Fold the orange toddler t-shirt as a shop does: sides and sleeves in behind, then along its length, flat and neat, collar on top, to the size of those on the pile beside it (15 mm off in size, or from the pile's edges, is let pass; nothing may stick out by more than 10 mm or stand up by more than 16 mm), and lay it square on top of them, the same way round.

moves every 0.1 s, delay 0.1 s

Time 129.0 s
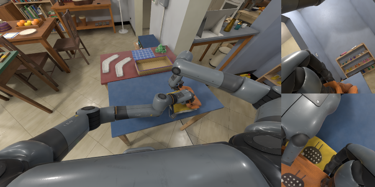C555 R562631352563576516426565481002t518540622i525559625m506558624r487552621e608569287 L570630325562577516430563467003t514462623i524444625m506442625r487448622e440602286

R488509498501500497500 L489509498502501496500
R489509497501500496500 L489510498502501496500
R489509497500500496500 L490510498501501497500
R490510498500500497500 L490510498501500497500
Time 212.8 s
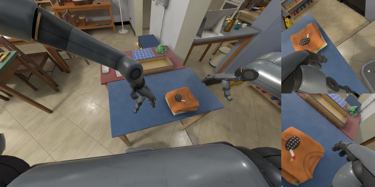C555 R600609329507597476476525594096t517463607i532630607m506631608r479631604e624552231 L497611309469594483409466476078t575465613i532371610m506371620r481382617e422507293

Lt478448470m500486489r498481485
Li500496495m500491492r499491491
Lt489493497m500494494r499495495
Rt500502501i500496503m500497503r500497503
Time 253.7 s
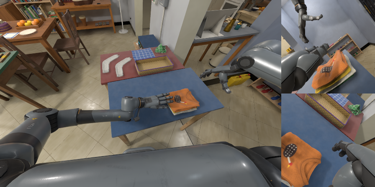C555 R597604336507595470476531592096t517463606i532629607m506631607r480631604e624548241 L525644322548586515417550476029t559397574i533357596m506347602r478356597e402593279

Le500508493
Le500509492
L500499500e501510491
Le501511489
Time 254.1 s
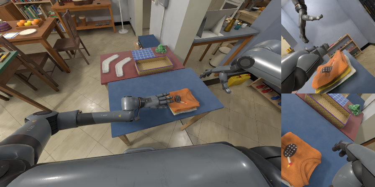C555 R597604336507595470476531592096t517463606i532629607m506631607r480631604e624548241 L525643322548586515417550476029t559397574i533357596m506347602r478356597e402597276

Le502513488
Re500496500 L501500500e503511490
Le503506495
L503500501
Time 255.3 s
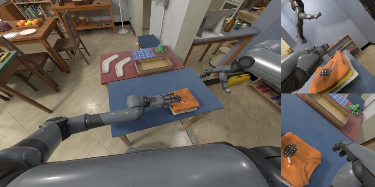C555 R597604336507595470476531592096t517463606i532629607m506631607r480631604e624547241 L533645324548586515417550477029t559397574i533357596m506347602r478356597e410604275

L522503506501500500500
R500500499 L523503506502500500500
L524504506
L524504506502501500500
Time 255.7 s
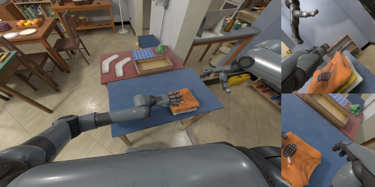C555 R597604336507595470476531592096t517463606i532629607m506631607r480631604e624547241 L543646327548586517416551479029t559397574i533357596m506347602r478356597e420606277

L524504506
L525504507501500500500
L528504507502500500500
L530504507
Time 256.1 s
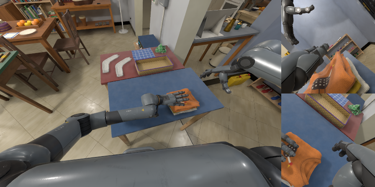C555 R597604336507595470476531592096t517463606i532629607m506631607r480631604e624547241 L554648330548586518416551481029t559397574i533357596m506347602r478356597e431607280

L531504508501500500500
L530504508501500500500
L528505508502501500500
L525505507
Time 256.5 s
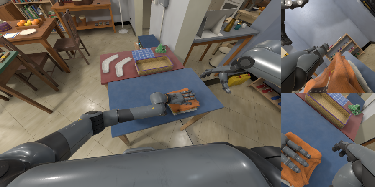C555 R597604336507595470476531592096t517463606i532629607m506631607r480631604e624547241 L567650334548586519416551482029t559397574i533357596m506347602r478356597e445606283

L520505505502500500500
L514508503
L509510502
L506511501
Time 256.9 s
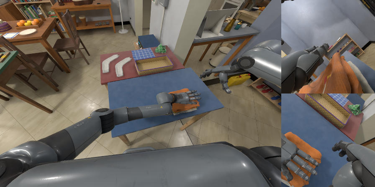C555 R597604336507595470476531592096t517463606i532629607m506631607r480631604e624547241 L576653336548585521416551483029t559397574i533357596m506347602r478356597e456602284

L504512501
L502511501
L500510500
L499510499
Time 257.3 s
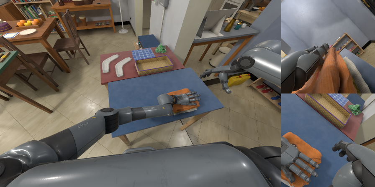C555 R597604336507595470476531592096t517463606i532629607m506631607r480631604e624547241 L578658337548585521416551484029t559397574i533357596m506347602r478356597e462601283

L499509500
L500507500
L500506500
L500506500
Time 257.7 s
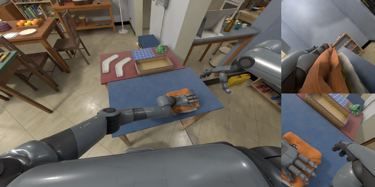C555 R597604336507595470476531592096t517463606i532629607m506631607r480631604e624547241 L578662337548585521416552483029t559397574i533357596m506347602r478356597e464600283

L500505500t499499500
L500503500
L500503500t500500499
Lt498499500
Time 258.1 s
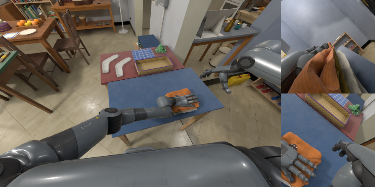C555 R597604336507595470476531592096t517463606i532629607m506631607r480631604e624547241 L578664337548585521416551483029t559397574i533357596m506347602r478356597e464600283

L500501500t498499500
hold
hold
hold
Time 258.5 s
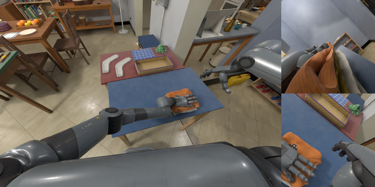C555 R597604336507595470476531592096t517463606i532629607m506631607r480631604e624547241 L578664337548585521416551483028t558397574i533357596m506347602r478356597e465600283

hold
hold
hold
Lt500501500
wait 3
Lt499499500
Lt498499500
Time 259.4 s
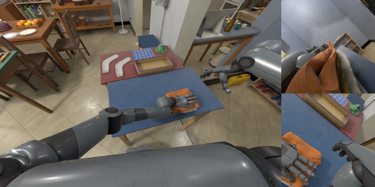C555 R597604336507595470476531592096t517463606i532629607m506631607r480631604e624547241 L578664337548585521416551483029t558397574i533357596m506347602r478356597e465600283

Lt499499500
L500499500
L500496500t501500500
L500494500
L500492500
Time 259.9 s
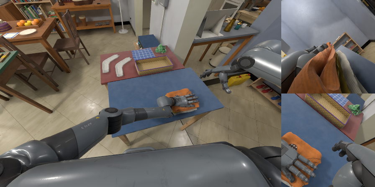C555 R597604336507595470476531592096t517463606i532629607m506631607r480631604e624547241 L578664337548585521416551483028t557396574i533357596m506347602r478356597e464600283

L499490500
L499487500
L500485500
L500484500
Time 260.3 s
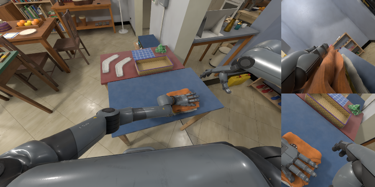C555 R597604336507595470476531592096t517463606i532629607m506631607r480631604e624547241 L578659337548585521416551483028t558397574i533357596m506347602r478356597e462601283

L499484500
L497483499499499501500
L492483498498498502500e485503502
L484484496498497503500e477503504
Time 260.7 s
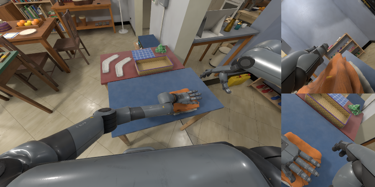C555 R597604336507595470476531592096t517463606i532629607m506631607r480631604e624547241 L577652337547586521415551483028t558397574i533357596m506347602r478356597e458602284

L477485495498497503500
L471485493498497503500
L467485492497497503500
L465486491497497503500
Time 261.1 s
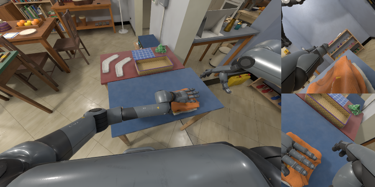C555 R597604336507595470476531592096t517463606i532629607m506631607r480631604e624547241 L568645334542588520414546477028t558397574i533357596m506347602r478356597e446604284

L464486491497497503500
L465486491498497503500e467502493
L466487491497497503500e470501492
L468487491497497504500e472499493
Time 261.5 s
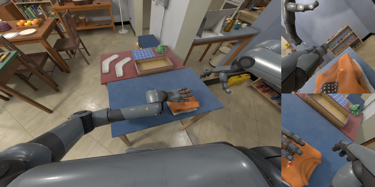C555 R597604336507595470476531592096t517463606i532629607m506631607r480631604e624547241 L552639330538591519414542471028t558397574i533357596m506347602r478356597e431606282

L469487490497497504500
L469488490497497504500
L468488490497497504500
L467488488496497504500
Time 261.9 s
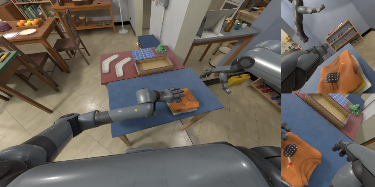C555 R597604336507595470476531592096t517463606i532629607m506631607r480631604e624547241 L538634326532593517413536465028t558397574i533357596m506347602r478356597e419605278

L466488488496497504500
L467487488497496504500
L467488487497496504500
L469490488497497504500
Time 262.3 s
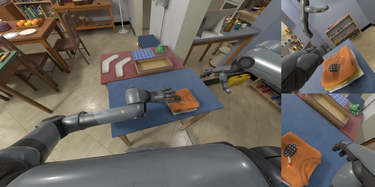C555 R597604336507595470476531592096t517463606i532629607m506631607r480631604e624547241 L523628321526596514414529459028t558397574i533357596m506347602r478356597e407602274

L471491489498498503500
L474492490498498503500
L478493491498498503500
L482495493498498502500
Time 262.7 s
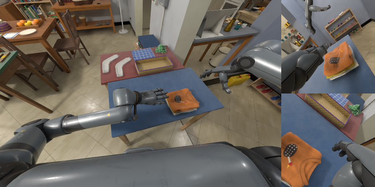C555 R597604336507595470476531592096t517463606i532629607m506631607r480631604e624547241 L511624315521597512414524455028t558397574i533357596m506347602r478356597e396598269

L486496494
L491497496499499501500
L494498498
L497499499
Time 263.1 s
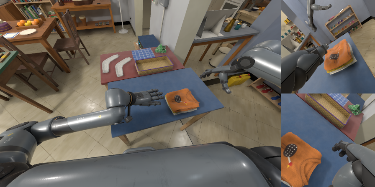C555 R597604336507595470476531592096t517463606i532629607m506631607r480631604e624547241 L504622313519598511415522452028t558397574i533357596m506347602r478356597e391595266

hold
hold
Lm500499499
Lt507505502i500503504m500501500
Lt522527517i498513514m500509509r500504504
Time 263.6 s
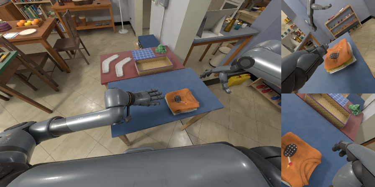C555 R597604336507595470476531592096t517463606i532629607m506631607r480631604e624547241 L503622312518598511415521452029t558397574i533357596m506346601r478356597e391594265

Lt518557535i497525521m500525518r501513512
Lt488582545i497526519m500536519r503525519
Lt443590533i497523513m500536513r503529518
Lt443562515i498514507
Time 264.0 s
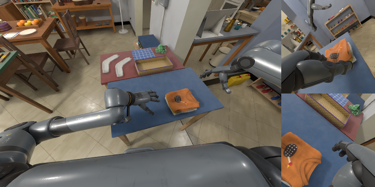C555 R597604336507595470476531592096t517463606i532629607m506631607r480631604e624547241 L503622312518598511415521452067t569463616i530383618m506378621r480375613e391594265

Lt462535500r501513505
Lt485513497
hold
hold
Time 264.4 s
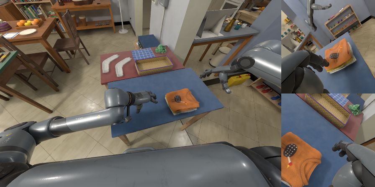C555 R597604336507595470476531592096t517463606i532629607m506631607r480631604e624547241 L503622312518598511415521452096t518513622i529394623m506393624r482392621e391594265

Lt499500500
Re500506501
Re501516500
Re500523502
R499500500e500524502 Le500499499
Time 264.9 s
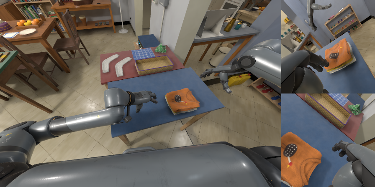C555 R597604335507595470476531592096t517463606i532629607m506631607r480631604e624550241 L503621312518598511415521452096t517513622i529394623m506393624r482393621e391594265

R499501500e499526503
R498500502e499514505
R498500505499500499500e500500507
R498499509e500493512
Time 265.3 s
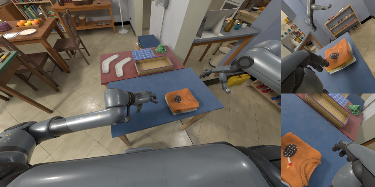C555 R597604336507595470476531592096t517463606i532629607m506631607r480631604e624559242 L503622312518598511415521452096t517513622i529394623m506393624r482393621e390594265

R497497513499500500500e500486515
R495497517499499500500
R494496522498499500500
R494495524498500499500
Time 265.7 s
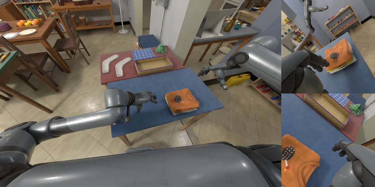C555 R596604341508594468476533591096t517463606i532629607m506631607r480631604e624553249 L503622312518598511415521452096t517513622i529394623m506393624r482393621e391594265

R495495524499501499500e495486526
R495496523499500500500e496508525
R494497525498500500500
R493497526498500499500
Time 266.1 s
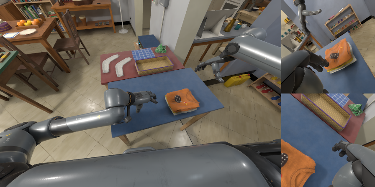C555 R594602351509593465477536590096t517463606i532629607m506631607r480631604e622548260 L504622312518598511415521452096t517513622i529394623m506393624r482393621e391594265

R492496526498499499500
R492495525498499499500
R493495525498500499500
R494495525498500499500
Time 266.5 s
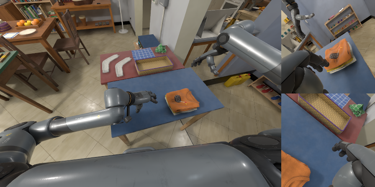C555 R591600362510592461477540589096t517463606i532629607m506631607r480631604e617557274 L503622312518598511415521452096t517513622i529394623m506393624r482393621e391594265

R494496525498500499500
R494496524498500499500
R494496523498500499500
R494496519
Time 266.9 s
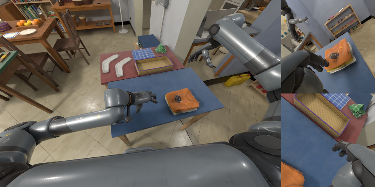C555 R589598373511590458478544587096t517463606i532629607m506631607r480631604e609561287 L503622312518598511415521452096t517513622i529394623m506393624r482393621e391594265

R495497515499500500500
R498498510
R499499506500499499500
R499500503
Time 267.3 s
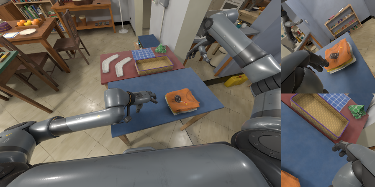C555 R587597380511589456478546586096t517463606i532629607m506631607r480631604e603561295 L503622312518598511415521452096t517513622i529394623m506393624r482393621e391594265

R499500501500500500500
hold
hold
hold
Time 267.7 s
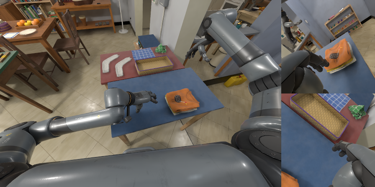C555 R586597381512589456478546586096t517463606i532629607m506631607r480631604e603561296 L503622312518598511415521452096t517513622i529394623m506393624r482393621e391594265

hold
hold
hold
hold
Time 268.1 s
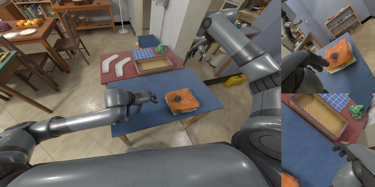C555 R587597381512589456478546586096t517463606i532629607m506631607r480631604e603561296 L503622312518598511415521452096t517513622i529394623m506393624r482393621e391594265

hold
hold
hold
hold
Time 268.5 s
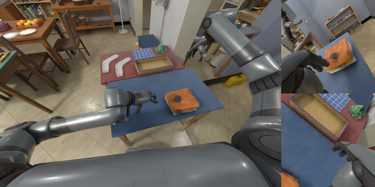C555 R587597381512589456478546586096t517463606i532629607m506631607r480631604e603561296 L503622312518598511415521452096t517513622i529394623m506393624r482393621e391594265

done
